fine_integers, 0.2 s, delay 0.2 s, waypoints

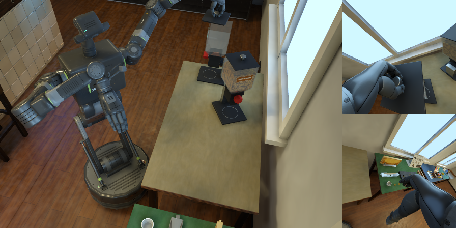R 426 -69 1298, 0 0 -100, 100 0 0, 96, tips 15 -12 123, 21 106 124, 4 106 125, -13 107 122, -28 104 102. L 54 780 1334, 1 0 -100, -42 -91 0, 15, tips 15 -33 124, 21 -62 125, 4 -64 125, -12 -58 122, -28 -59 110. Base. Camera 1162 -332 2193, -53 39 -75, 57 82 2
42574,-6892,129822,22208,22208,-60,9600,1495,-1206,12306,2111,10566,12423,395,10634,12532,-1254,10670,12162,-2815,10437,10222,5354,78006,133426,30652,-6764,102,1500,1496,-3286,12388,2079,-6195,12480,387,-6376,12538,-1239,-5786,12154,-2766,-5944,10965,0,0,0

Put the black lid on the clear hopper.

42692,-6916,129766,22218,22215,-25,9600,1492,-1200,12307,2112,10562,12425,393,10631,12533,-1256,10666,12164,-2816,10434,10224,4724,84165,128814,30983,-5096,112,83,1472,-5183,11698,2005,-5224,12148,382,-5476,12254,-1241,-5781,12156,-2762,-5940,10967,-91,-1,3
